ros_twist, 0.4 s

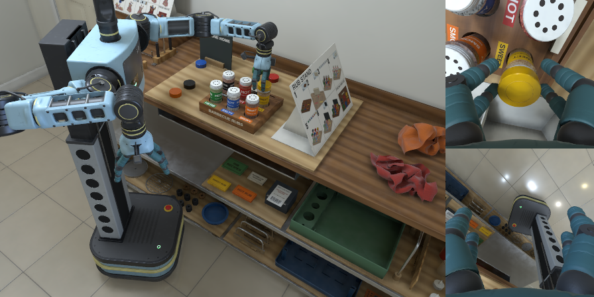R 242 -421 253, 0 0 -100, -95 -31 0, 112, tips 19 -66 131, 19 66 131, -19 66 131, -19 -66 131. L 571 210 159, 0 0 -100, 20 98 0, 50, tips 19 33 131, 19 -33 131, -19 -35 131, -19 34 131. Base. Camera 508 -1095 966, -5 74 -67, 100 9 2

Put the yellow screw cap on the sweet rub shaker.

right_twist: {linear: {x: 0.000, y: 0.000, z: 0.000}, angular: {x: 0.00, y: 0.00, z: 0.00}}
right_gripper: {position: 0.112}
right_thumb: {thumb_x: 0.000, thumb_y: 0.000, thumb_z: 0.000}
right_index: {index_x: 0.000, index_y: 0.000, index_z: 0.000}
right_middle: {middle_x: 0.000, middle_y: 0.000, middle_z: 0.000}
right_ring: {ring_x: 0.000, ring_y: 0.000, ring_z: 0.000}
left_twist: {linear: {x: 0.000, y: 0.001, z: -0.003}, angular: {x: 0.00, y: 0.00, z: 0.00}}
left_gripper: {position: 0.067}
left_thumb: {thumb_x: 0.000, thumb_y: 0.022, thumb_z: 0.001}
left_index: {index_x: 0.000, index_y: -0.021, index_z: 0.001}
left_middle: {middle_x: 0.000, middle_y: -0.026, middle_z: 0.003}
left_ring: {ring_x: 0.000, ring_y: 0.027, ring_z: 0.004}
cmd_vel: {linear: {x: 0.000, y: 0.000}, angular: {z: 0.000}}
